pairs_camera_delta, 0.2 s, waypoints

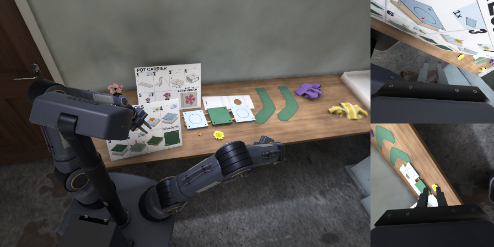R 354 116 1124, -3 1 100, -41 91 -2, 20. L -197 30 1164, 47 54 70, 63 -76 16, 20. Base. Camera 1172, 9 -60 -79

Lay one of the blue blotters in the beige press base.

R: position x=+0 y=+0 z=+0 | L: position x=+0 y=+0 z=+0 | base forward=+22 left=-59 turn_left=+1.6
